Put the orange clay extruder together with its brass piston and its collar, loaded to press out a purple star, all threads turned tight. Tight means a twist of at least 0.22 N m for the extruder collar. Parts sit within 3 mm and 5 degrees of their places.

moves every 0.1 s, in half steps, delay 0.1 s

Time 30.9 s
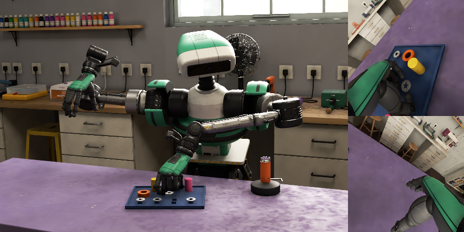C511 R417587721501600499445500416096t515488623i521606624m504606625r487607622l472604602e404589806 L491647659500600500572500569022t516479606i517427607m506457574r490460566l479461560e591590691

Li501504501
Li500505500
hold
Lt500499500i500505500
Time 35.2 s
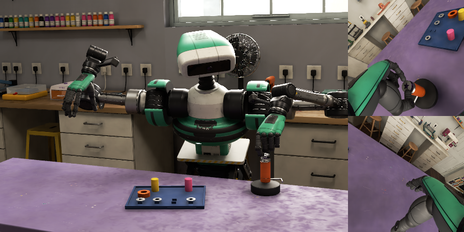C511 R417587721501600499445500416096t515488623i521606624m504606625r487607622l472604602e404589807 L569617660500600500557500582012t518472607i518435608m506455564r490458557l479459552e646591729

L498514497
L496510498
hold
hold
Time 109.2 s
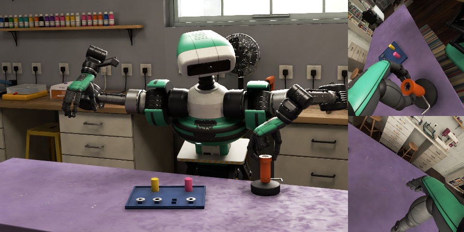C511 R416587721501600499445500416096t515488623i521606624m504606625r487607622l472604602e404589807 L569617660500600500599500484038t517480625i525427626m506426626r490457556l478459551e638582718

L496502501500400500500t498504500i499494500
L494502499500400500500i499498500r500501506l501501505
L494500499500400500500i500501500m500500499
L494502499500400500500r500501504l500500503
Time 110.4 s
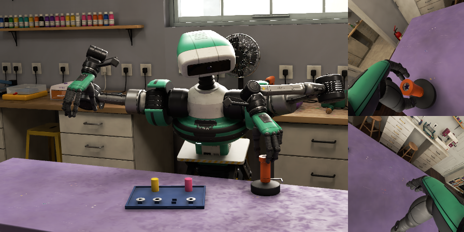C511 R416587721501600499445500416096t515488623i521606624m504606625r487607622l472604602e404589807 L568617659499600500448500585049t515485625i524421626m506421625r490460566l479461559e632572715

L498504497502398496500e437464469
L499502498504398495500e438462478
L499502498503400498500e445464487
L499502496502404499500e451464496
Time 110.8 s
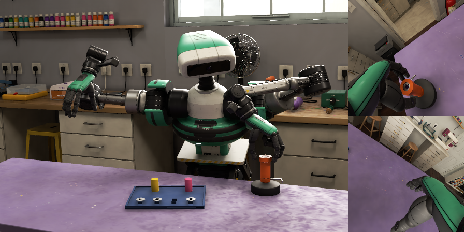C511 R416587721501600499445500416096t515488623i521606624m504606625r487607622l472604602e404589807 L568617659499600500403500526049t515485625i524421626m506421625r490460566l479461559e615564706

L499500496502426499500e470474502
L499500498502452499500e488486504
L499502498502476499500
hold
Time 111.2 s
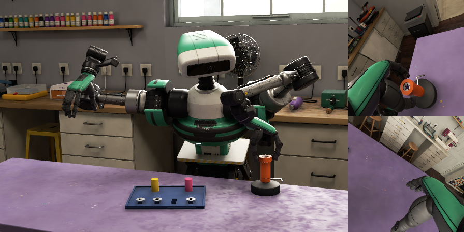C511 R416587721501600499445500416096t515488623i521606624m504606625r487607622l472604602e404589807 L568617659500600500404500471049t515485625i524421626m506421625r490460566l479461559e604558705

hold
L496502498500500500500
hold
Lt500497500i500503500m500502501
Lt500495500i500506500m500504501
Lt500495500m500505500
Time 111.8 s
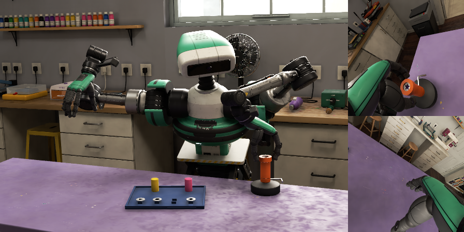C511 R416587721501600499445500416096t515488623i521606624m504606625r487607622l472604602e404589807 L568617659500600500406500467047t515484625i524422626m506422625r490460566l479461559e604558704

Lt500495500i500506500m500506500
Lt500496500i500507500m500506500
Lt499496500i500507500m500502500
Lt499495499i500501499m500500499
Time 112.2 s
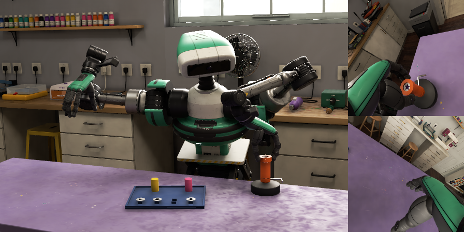C511 R417587721501600499445500416096t515488623i521606624m504606625r487607622l472604602e404589807 L569617659500600500406500467036t516479625i524429626m506427626r490460566l479461559e604558704

Lt500492498i499506498m500505498
Lt502476493i498514496m499514496r500500498l500500498
Lt504463485i497523493m499521492r500500497
L497500500500502500500t505460483i497524492m499523491l501500497
L496502498500516500500t505459482r500500497
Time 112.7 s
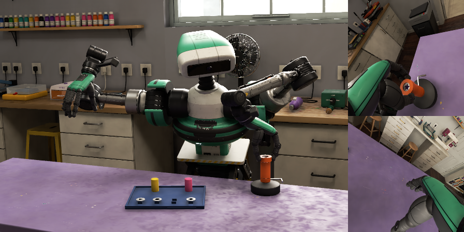C511 R417587721501600499445500416096t515488623i521606624m504606625r487607622l472604602e404589807 L569617659500600500406500467031t515476624i524431625m506428625r490460564l478460558e604558704

L494502499500536500500r500500497l501499498
L496502501500566500500l500500498
L496504501500594500500t503460482r500500497l500500498e567494536
L494506502500606500500e588514538
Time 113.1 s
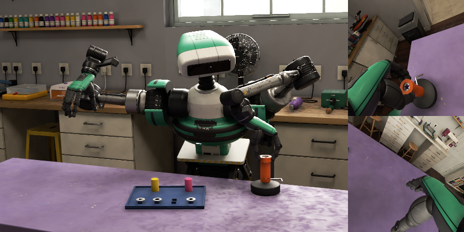C511 R416587721501600499445500416096t515488623i521606624m504606625r487607622l472604602e404589807 L568617659500600501400500494030t517475624i525432625m505429625r491460561l479460555e607558706

L494506502500610500500t502460482r500500497l500499498e605550534
L494508502498610501500e612572538
L496508501498608501500e612584548
L496508501500608500500r499499499l500499498e609596558
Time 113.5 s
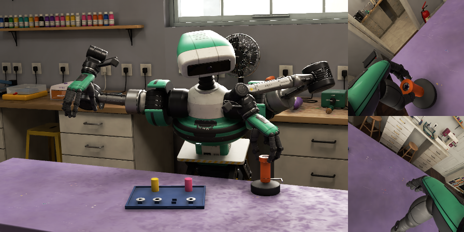C511 R417587721501600499445500416096t515488623i521606624m504606625r487607622l472604602e404589807 L568618659500600500427500568030t517475624i525432625m505429625r491460558l479459553e624564712

L497510502500608500500
L498510501500608500500
L498512501500610500500r500499499
L498512501500610500500
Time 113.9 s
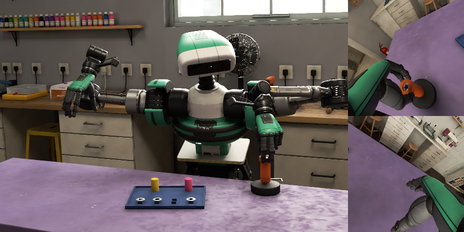C511 R416587721501600499445500416096t515488623i521606624m504606625r487607622l472604602e404589807 L568618660501600500498500600030t516475624i525432625m505429625r490459557l478458551e641580723

L499512498501608502500
L500512497501608502500r500498499
L499512496501608502500
L499512496501608502500
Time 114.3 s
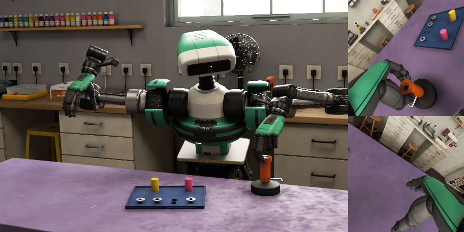C511 R416587721501600499445500416096t515488623i521606624m504606625r487607622l472604602e404589807 L569618660501600500572499570030t516475624i525433625m505429625r490458556l478458551e646588729

L499512496501604502500e479484473
L498512494501580502500e480482475
L497512495501554502500
L497512495502542499500
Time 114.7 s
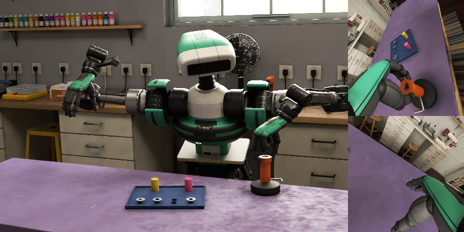C511 R417587721501600499445500416096t515488623i521606624m504606625r487607622l472604602e404589807 L569618660500600499600500505030t517476624i525433625m505430625r490457556l478458551e641584722

L497512495502538499500
L497512495502532499500t500459482
L498512497502526499500
L498512497503520500500
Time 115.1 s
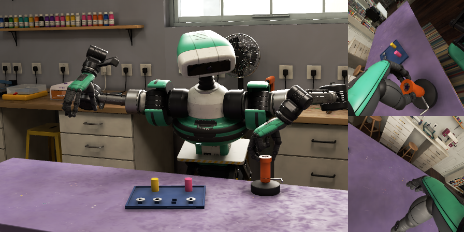C511 R416587721501600499445500416096t515488623i521606624m504606625r487607622l472604602e404589807 L569618660500600499597500477030t519476624i525432625m505430625r490457556l478458551e637582717

L497512495503516500500
L495512496502516499500
L496512498502516499500t497459482m501519493
L498512497502514499500
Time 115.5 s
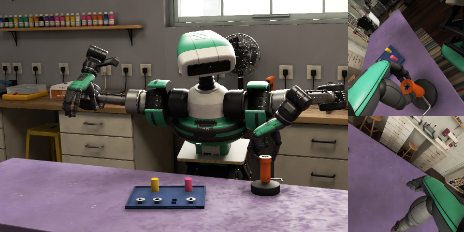C511 R417587721501600499445500416096t515488623i521606624m504606625r487607622l472604602e404589807 L569618660499600499594500465029t519476624i525432625m505431625r490457556l478458551e635581715

L498512497502512499500
L498512497502510499500
L498512497500510500500
L497512495500512500500
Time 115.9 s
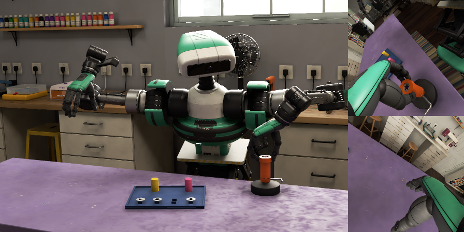C511 R416587721501600499445500416096t515488623i521606624m504606625r487607622l472604602e404589807 L569618660500600499591500458030t519476624i525432625m506430625r490457556l478458551e633581713

L497512495502512499500t495459482
L497512495502510499500
L498512497502510499500
L498512497503510500500
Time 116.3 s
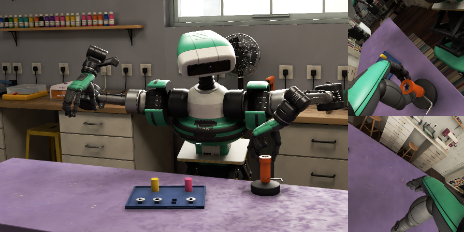C511 R416587721501600499445500416096t515488623i521606624m504606625r487607622l472604602e404589807 L569618660500600499588500452030t519476624i525432625m506430625r490457556l478458551e632581712

L497512495503508500500e503498505
L497512495502506499500
Lt494459482i496521493
hold
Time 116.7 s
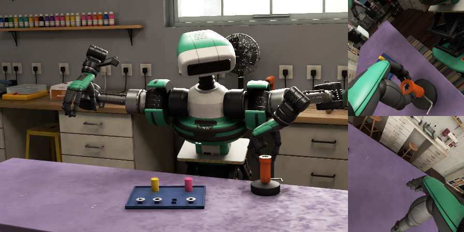C511 R417586721501600499445500416096t515488623i521606624m504606625r487607622l472604602e404589807 L569618660499600499585500448030t519476624i525432625m506430625r490457556l478458551e631580712

hold
Lt493459481
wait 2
L497506495500492500500t496478494i499511498m500510497
L497500495500484500500t501500500i500501500m500501500
L495498496502488499500t501501500i500499500m500499500
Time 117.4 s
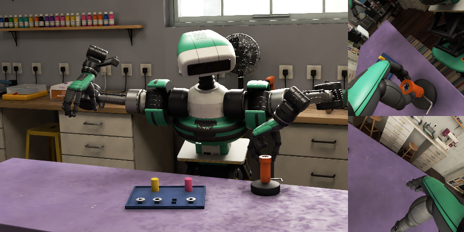C511 R416587721501600499445500416096t515488623i521606624m504606625r487607622l472604602e404589807 L569618660500600499587500450030t519476624i524432625m506429625r490457556l478458551e632580712

L495500496t500502500i499499500
Li499498499m500499499
L498500497t499502500i500498500m500498500
L498492497t498508500i500491500m500492500r500502504l500500502
